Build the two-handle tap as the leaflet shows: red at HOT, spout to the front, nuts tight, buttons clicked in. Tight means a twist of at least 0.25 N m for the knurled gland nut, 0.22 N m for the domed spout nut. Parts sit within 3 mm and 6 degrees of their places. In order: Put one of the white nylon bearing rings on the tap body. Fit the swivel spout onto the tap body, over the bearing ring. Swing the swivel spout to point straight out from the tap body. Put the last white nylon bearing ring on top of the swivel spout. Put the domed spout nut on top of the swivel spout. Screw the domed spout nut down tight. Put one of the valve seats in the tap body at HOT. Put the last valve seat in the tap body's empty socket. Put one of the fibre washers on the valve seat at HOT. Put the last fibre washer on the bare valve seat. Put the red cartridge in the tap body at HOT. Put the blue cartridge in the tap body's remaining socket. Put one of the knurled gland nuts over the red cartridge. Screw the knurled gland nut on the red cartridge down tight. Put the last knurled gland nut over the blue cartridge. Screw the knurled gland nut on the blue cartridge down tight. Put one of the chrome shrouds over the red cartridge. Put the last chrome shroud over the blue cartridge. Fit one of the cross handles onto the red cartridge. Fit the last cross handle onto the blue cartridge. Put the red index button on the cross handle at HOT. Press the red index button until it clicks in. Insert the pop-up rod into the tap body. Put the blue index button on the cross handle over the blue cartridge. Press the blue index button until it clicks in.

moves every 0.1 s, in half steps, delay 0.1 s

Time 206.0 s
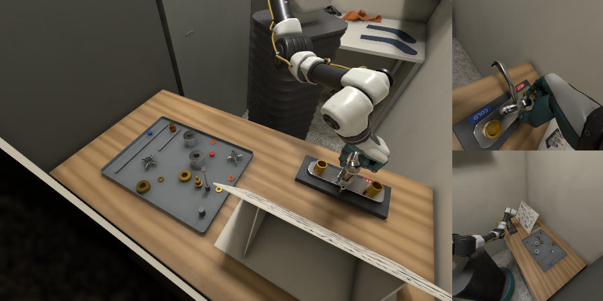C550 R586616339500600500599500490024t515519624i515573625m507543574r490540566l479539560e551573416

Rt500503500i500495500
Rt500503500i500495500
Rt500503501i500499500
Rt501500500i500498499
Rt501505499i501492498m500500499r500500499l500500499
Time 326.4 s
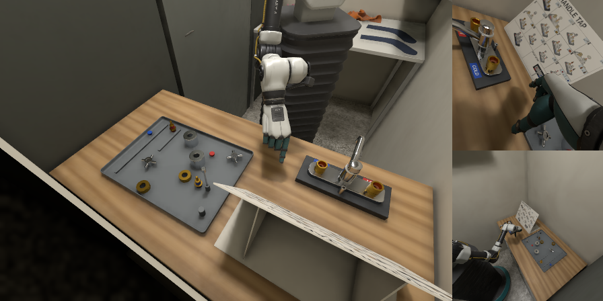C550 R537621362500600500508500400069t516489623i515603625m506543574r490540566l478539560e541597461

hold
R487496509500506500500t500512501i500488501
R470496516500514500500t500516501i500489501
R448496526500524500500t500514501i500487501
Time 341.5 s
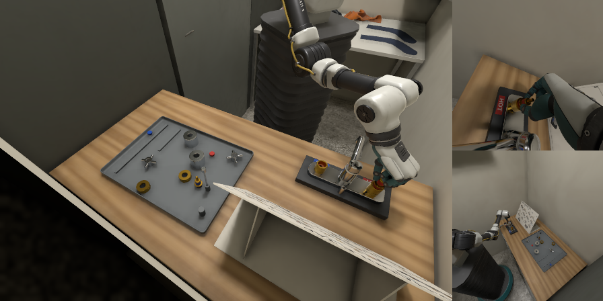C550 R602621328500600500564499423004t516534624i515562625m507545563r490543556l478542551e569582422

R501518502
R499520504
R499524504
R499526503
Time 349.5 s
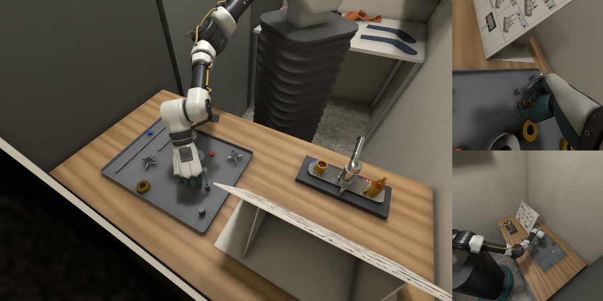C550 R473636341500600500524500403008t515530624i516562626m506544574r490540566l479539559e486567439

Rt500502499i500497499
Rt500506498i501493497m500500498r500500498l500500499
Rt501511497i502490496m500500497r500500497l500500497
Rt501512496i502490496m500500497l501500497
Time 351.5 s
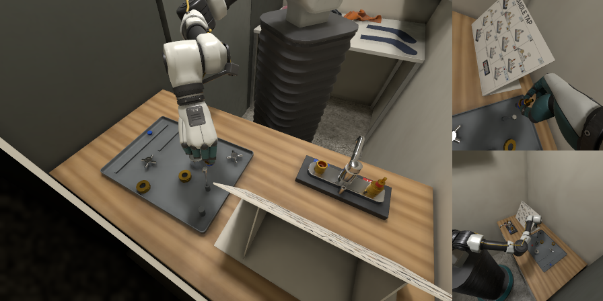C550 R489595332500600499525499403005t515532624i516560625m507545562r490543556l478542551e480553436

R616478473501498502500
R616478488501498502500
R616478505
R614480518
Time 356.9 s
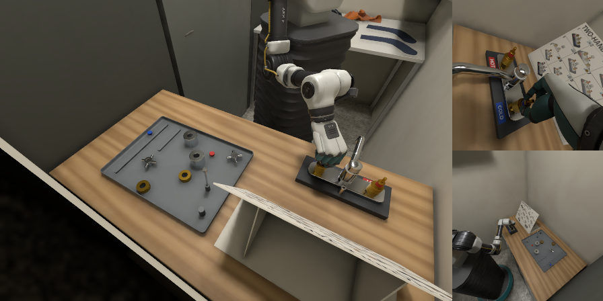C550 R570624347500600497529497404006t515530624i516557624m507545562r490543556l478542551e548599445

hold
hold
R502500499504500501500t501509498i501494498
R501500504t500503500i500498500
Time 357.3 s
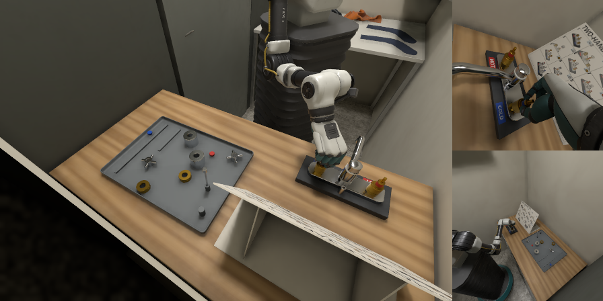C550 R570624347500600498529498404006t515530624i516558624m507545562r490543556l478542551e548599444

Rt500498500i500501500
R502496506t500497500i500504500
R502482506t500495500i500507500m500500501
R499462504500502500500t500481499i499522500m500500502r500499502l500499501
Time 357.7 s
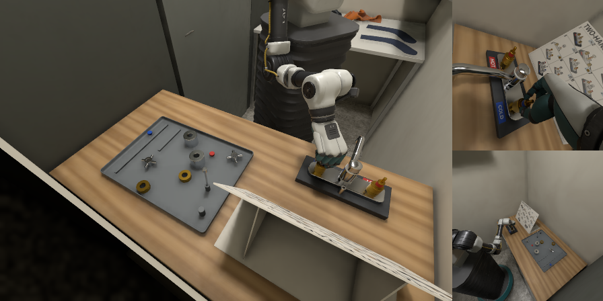C550 R570623347500600500529500404012t515527624i516561625m507545562r490543556l478542551e548599444

R484450501500510500500t500485500m500499507r500498506l501498505
R465452502500520500500t500490500i499514500r500498504l500498504
R444468504500528500500m500500506r500498506l501499506
R432484506500536500500m499500505r500499505
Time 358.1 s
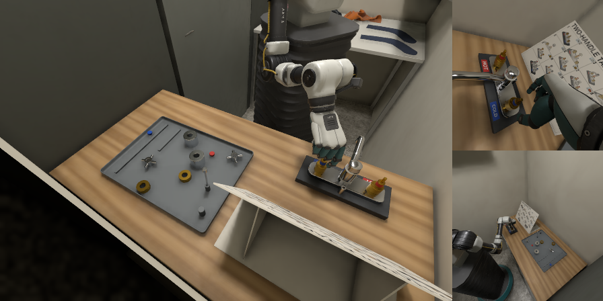C550 R566615347500600499520499402035t515512624i515581625m507544569r490541560l478540555e546598443

R428492506500538500500m499499505r500499505l501500504
R428492506500538500500r500500502
R428492506501538502500r500500501
R428492506501540502500
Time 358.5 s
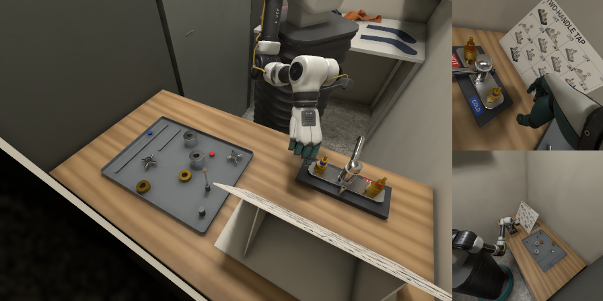C550 R549614348500600500490500400035t515512624i515581625m506543574r490540566l479539559e534598444

R427492504501540502500
R427492504500538500500
R428494506500538500500
R428494506500538500500
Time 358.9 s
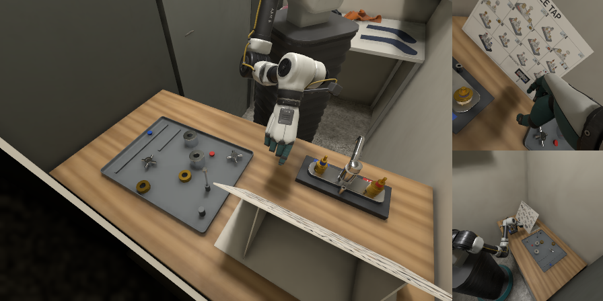C550 R536613349500600500467500406035t515512624i515581625m506543574r490540566l479539559e526596444

R428492506501538502500
R428492506501538502500
R428492506501538502500
R428492506500538500500
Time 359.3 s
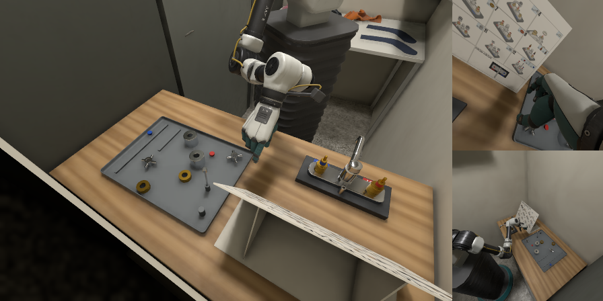C550 R519612350500600500440500420035t515512624i515581625m506543574r490540566l479539559e514591443

R427492504500538500500
R429492503501538502500
R430492505501538502500
R430492505499538503500
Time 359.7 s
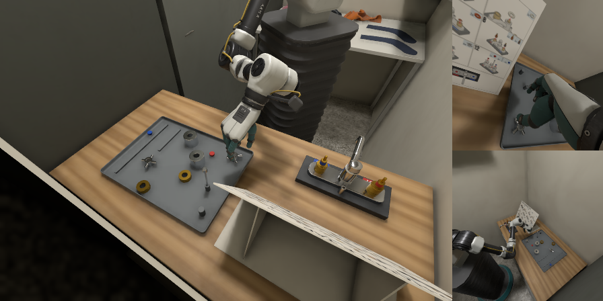C550 R504611350500600500421500439035t515512624i515581625m506543574r490540566l479539559e505586441

R432492504500536500500
R438492504500534500500
R453494504500526500500
R469496502501516502500
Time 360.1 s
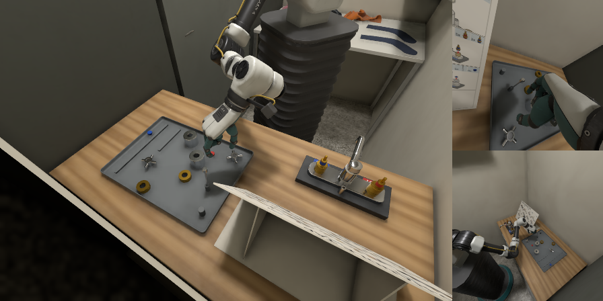C550 R492610351500600500410500457035t515512624i515581625m506543574r490540566l479539559e500582440

R484494501501508502500
hold
hold
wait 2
R503498501
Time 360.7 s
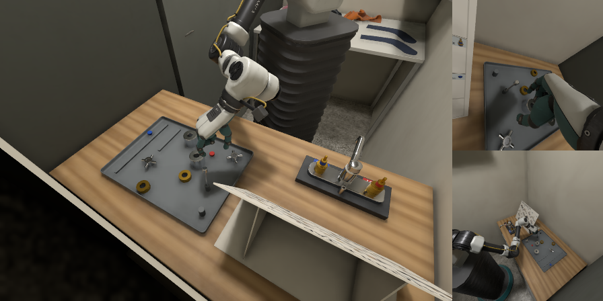C550 R488610351499600500407500462035t515512624i515581625m506543574r490540566l479539559e499580439

R503500501
hold
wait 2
B500498500
B499491500
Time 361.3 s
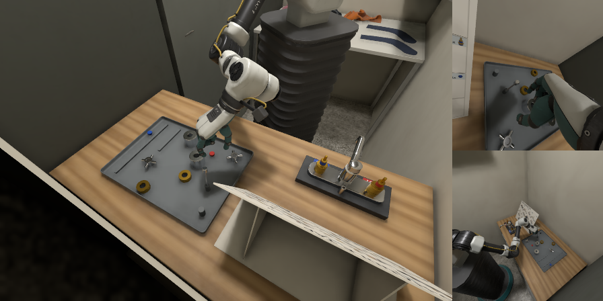C550 R489610351499600500407500462035t515512624i515581625m506543574r490540566l479539559e499580439

B498482500
R496500499 B496473500
B495466500
B495462500
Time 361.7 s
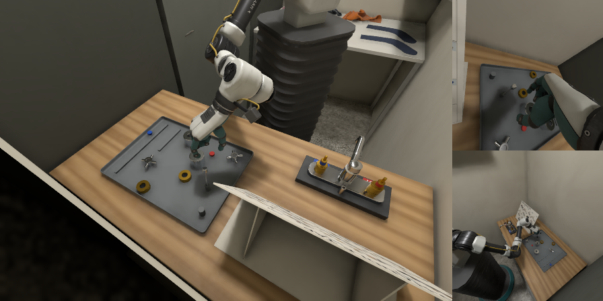C550 R483610349499600500407499462035t515512624i515581625m506543574r490540566l479539559e493580437

B495460500
B495462500
B496466500
B497471500
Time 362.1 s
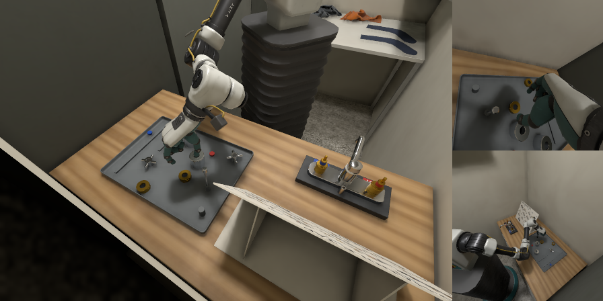C550 R463611345500600500407500462035t515512624i515581625m506543574r490540566l479539559e473580432

B498479500
B498488500
hold
hold
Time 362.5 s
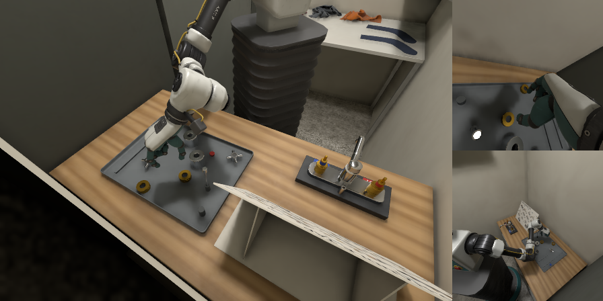C550 R456611343500600500407500462035t515512624i515581625m506543574r490540566l479539559e467580431

hold
hold
hold
R487506500497506499500
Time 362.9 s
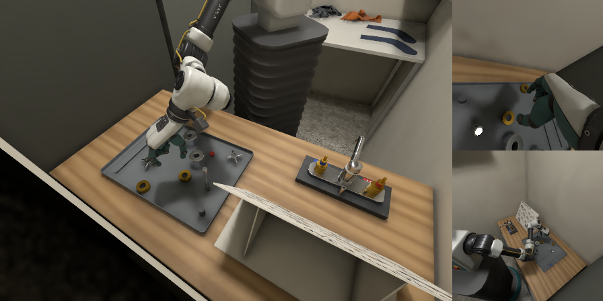C550 R457610343499600500407499462035t515512624i515581625m506543574r490540566l479539559e468580431

R477510501497512499500
R463516504496522499500
R450520502494528500500
R440526504492534501500
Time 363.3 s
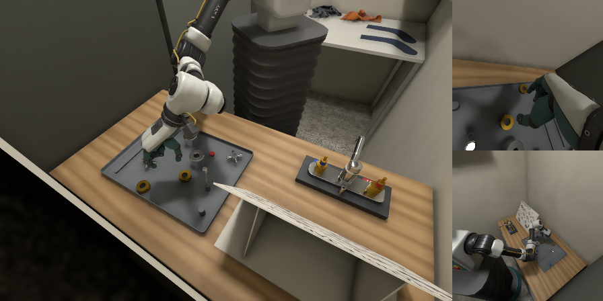C550 R452613343500600499405500470035t515512624i515581625m506543574r490540566l479539559e466579431

R436530503491536499500
R436532503491536499500
R436532503491534499500
R440532504491534499500
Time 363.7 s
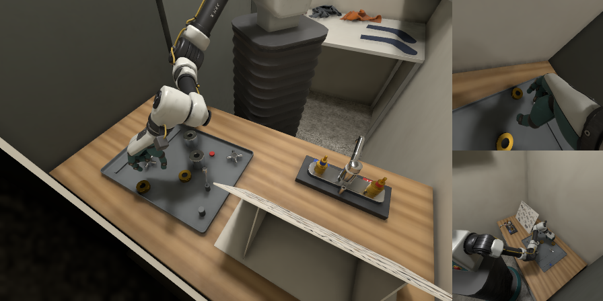C550 R439620343500600493400500494035t515512624i515581625m506543574r490540566l479539559e465578430

R448530503492530501500
R470530504496518501500
R491524503498508501500
R501516502
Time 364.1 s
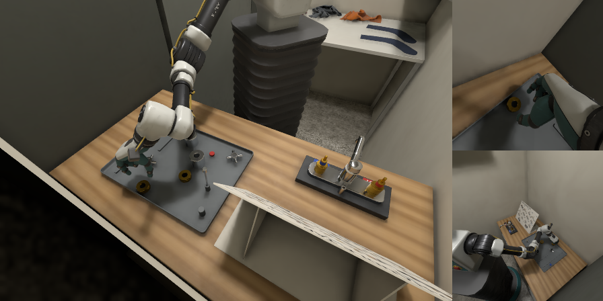C550 R428627343499599488401500514035t515512624i515581625m506543574r490540566l479539559e468578426

R501508502
R501502502
hold
hold
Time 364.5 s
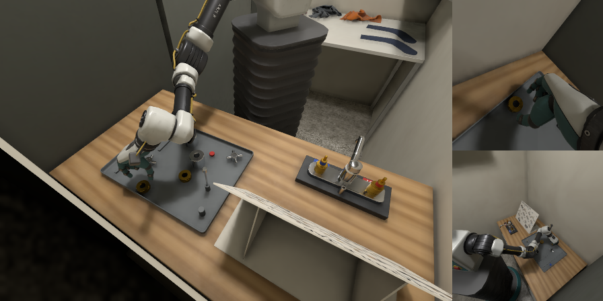C550 R428630343499599488401500514035t515512624i515581625m506543574r490540566l479539559e469578426

hold
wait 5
R501504497500502500500
R499516492500504500500
R500530487500506500500
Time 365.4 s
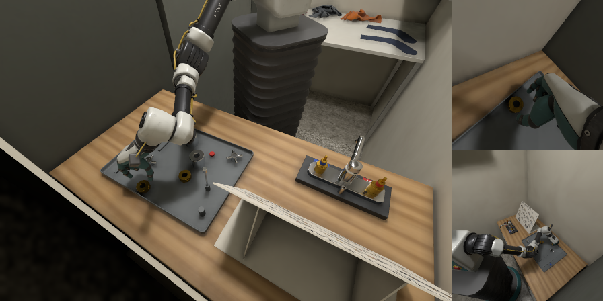C550 R428631342499599488401501516035t515512624i515581625m506543574r490540566l479539559e471578424

R501536485499506503500
R503532490
R503522497
R501510504500500500500
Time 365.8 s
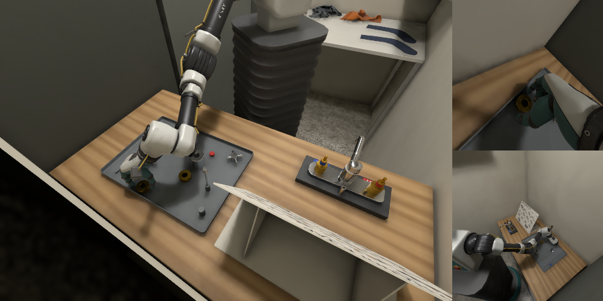C550 R428638340498599488402500518035t515512624i515581625m506543574r490540566l479539559e477579420

hold
hold
hold
hold
Rt500505500i500495501
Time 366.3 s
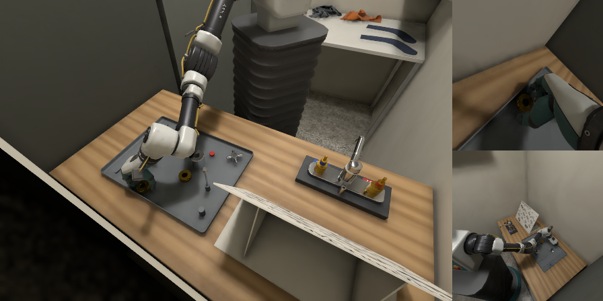C550 R428639340498599488402500518035t515512624i515581625m506543574r490540566l479539559e478579419

hold
Rt500505500i500495500
Rt500504500i500494500
Rt500504500i500494500
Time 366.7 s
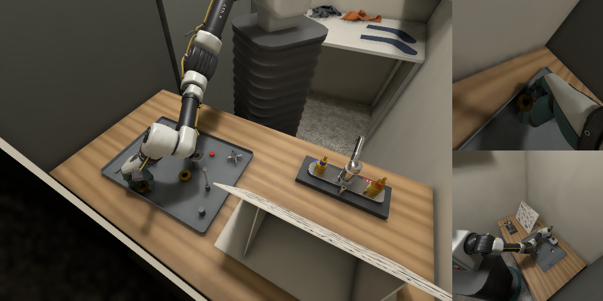C550 R428639340498599488402500518027t515518624i515575625m506543574r490540566l479539559e478579419

Rt500504500i500495500
Rt500500499i500498500
Rt500504499i500494499m500500499
Rt500509499i501490498m501500497r500500497l500500498
Rt501512498i502488497
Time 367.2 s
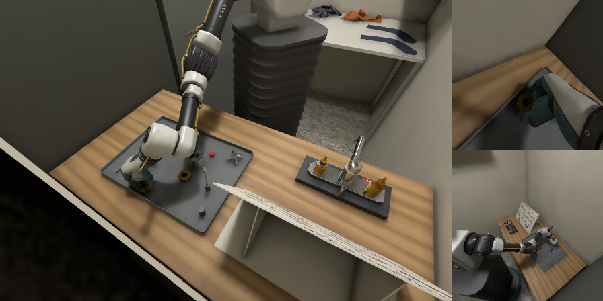C550 R428639340498599488402500518024t515519624i515572626m506543574r490540566l479539559e478579419

Rm500500497r500500497l501500497
Rt501513498i501488498m500500497r500500497
R503492501m500500497r500500497l501501498
R503474501t501512498m500500497r500500497l500500498
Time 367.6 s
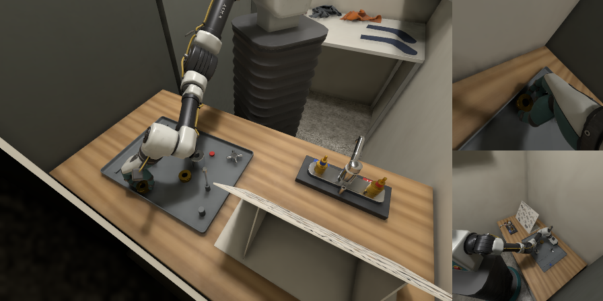C550 R428639340498599488402500518023t515520624i516571625m506543570r490540562l479540556e478579419

R501452502
R499430504m500500497r500501497l500500498
R501418504
R501412504m500500497r500501498l500501498
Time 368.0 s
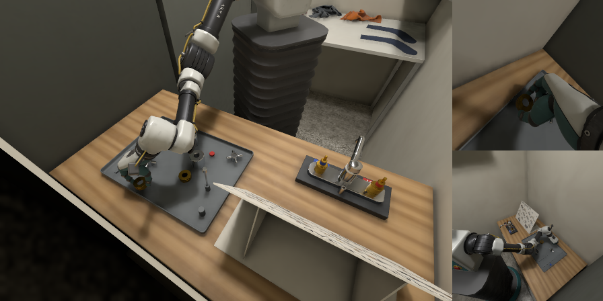C550 R428632340498599488402500518022t515520624i515572626m506543567r490540559l479540554e474578421

R501414504
R503414501m500501498r499501498l500501498
R503414501
R503412501
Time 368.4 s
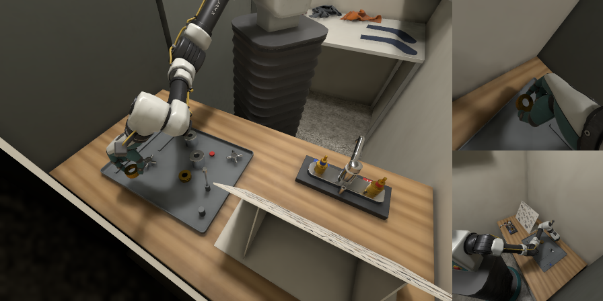C550 R428615340497599488402500518022t515520624i515572626m506543564r490541557l478541552e467574422

R503410501m500501499r500502499
R511410501500496500500
R520412497500492500500
R542420494500482500500
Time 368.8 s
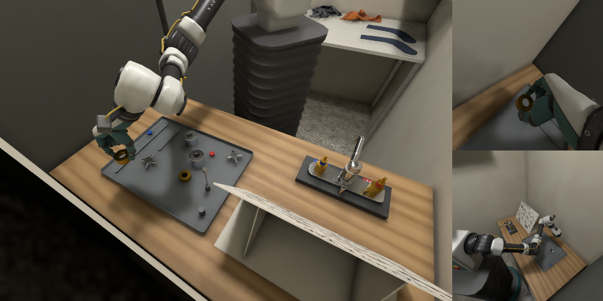C550 R429595340498599488401500517023t515520624i515572626m506545562r490543555l478541551e461566421

R564434489500472500500
R581454483500464500500
R589476482500462500500
R593490481500460500500
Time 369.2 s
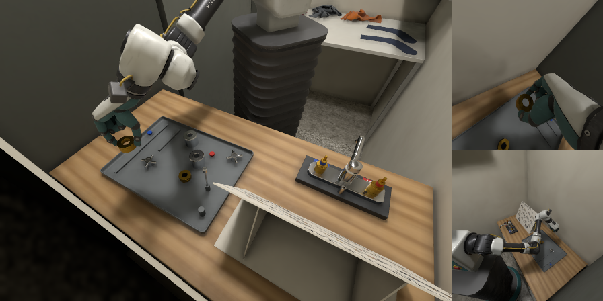C550 R439584337500599488400500500023t515520624i515572626m506545562r490543555l478541551e463566419

R595496480500460500500
R596496478500458500500
R596496478500458500500
R595496480500458500500
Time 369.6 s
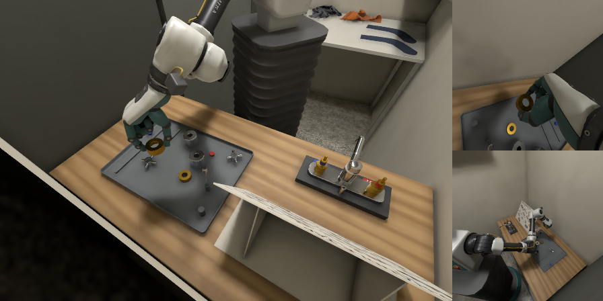C550 R458584333503599488404499472023t515520624i515572626m506545562r490543555l478541551e472573417

R595496480499460498500
R595498480499460498500
R595496480500458500500
R595496480500458500500
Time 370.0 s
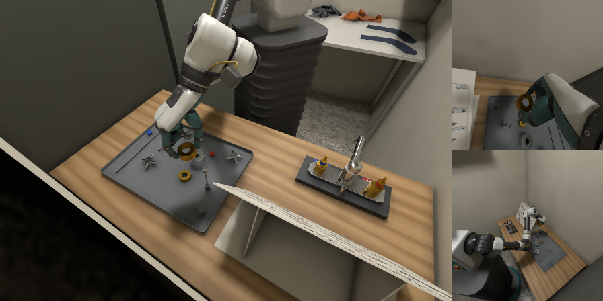C550 R478584329507599490416500446023t515520624i515572626m506545562r490543555l478541551e484579415

R595496480500458500500
R595498480499458498500
R595496480499458498500
R595496480500460500500
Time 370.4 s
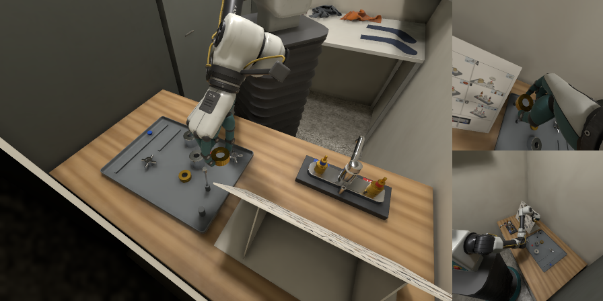C550 R497584324509599492436500423023t515520624i515572626m506545562r490543555l478541551e498582412

R595496482498460501500
R595498482497458499500
R593504481499458498500
R585526482500462500500
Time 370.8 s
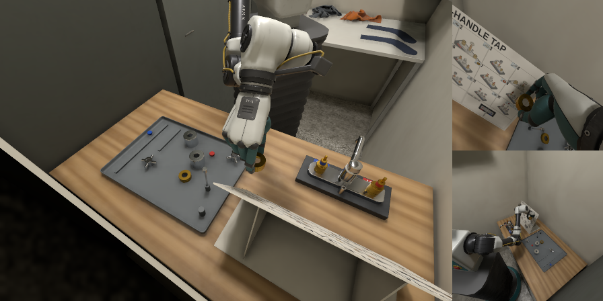C550 R516584320511599495460500408023t515520624i515572626m506545562r490543555l478541551e511582410

R569550487500470500500
R542556494499482498500
R519546500
R505524502t500511498i502487497l500501500
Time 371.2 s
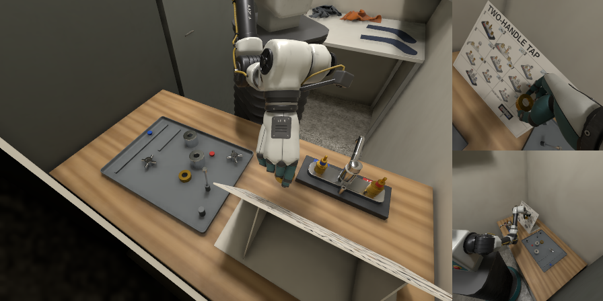C550 R530594316512599498481500402023t515520624i515572626m506545562r490543555l478541551e519584412

R501506504498500501500
hold
hold
hold
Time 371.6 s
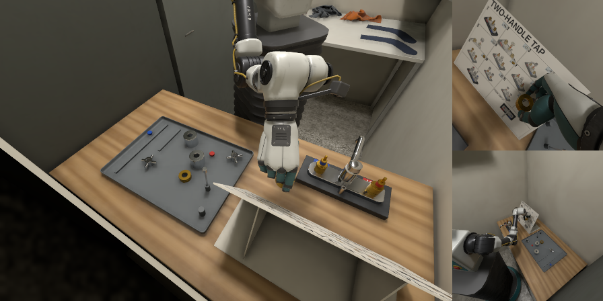C550 R530596316512599497482500402023t515519624i515571625m506545562r490543555l478542551e519585413

B500504500
B499513500
B497526500
B496539500
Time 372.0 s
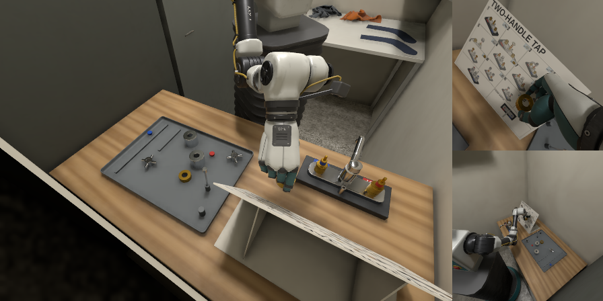C550 R531597317512599498481500402023t515519624i515571625m506545562r490543555l478542551e521585414

B496549499
B495554499
B495556500
B496551500
